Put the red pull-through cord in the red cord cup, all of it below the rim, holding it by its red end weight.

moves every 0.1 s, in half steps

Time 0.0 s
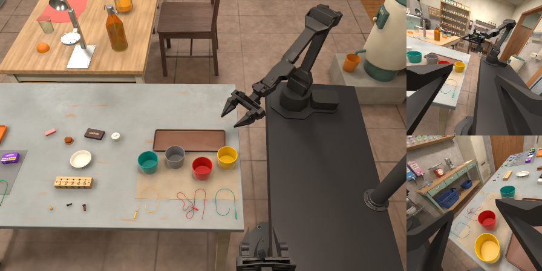C552 R520725438427532439440512579066 L538716337499508600599488501066

R497484497497500503500 L497490501501500503500
R496484494
R490486486498500499500
R482488470498498493500
R471492446499498487500 L497490501
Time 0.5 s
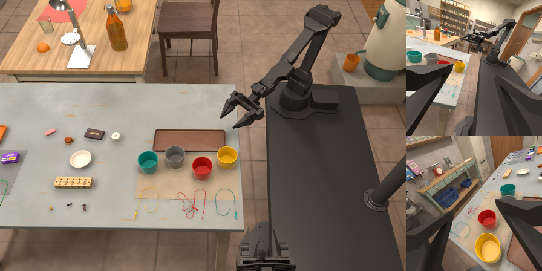C552 R519726437428535440440514579066 L538716337499508600599488501066

R461498421500496478500
R452508399500498472500
R444520383503500465500
R437532372506506462500
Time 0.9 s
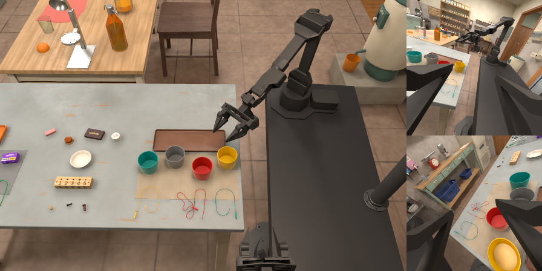C552 R512730422436548440443522579066 L538716337499508600599488501066

R433544366509512459500
R436558363513518460500
R446570358518520462500
R446578371521530467500
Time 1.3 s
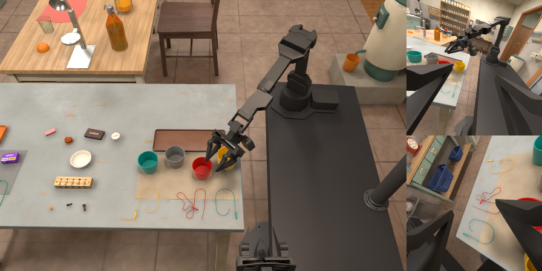C552 R502743402445568452459529587066 L538716337499508600599488501066

R451584386521538474500
R461586400518544479500
R470584414518546485500
R479576430515546493500
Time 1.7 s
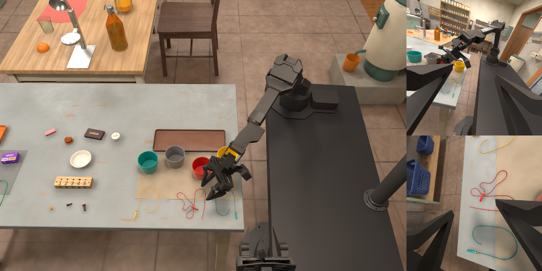C552 R496760388447581474486522597066 L538716337499508600599488501066

R486566446513546499500
R494552459509542504500
R499538470507536505500
R500522477504530508500
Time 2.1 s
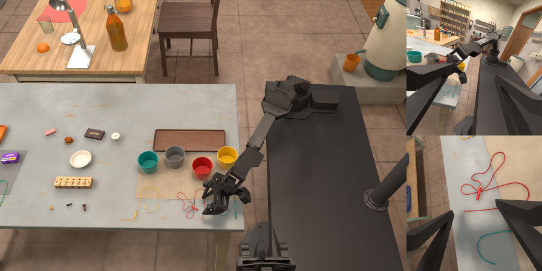C552 R496773383445583493509514599066 L538716337499508600599488501066

R500508483502522507500
R499492487499514508500
R496480488
hold
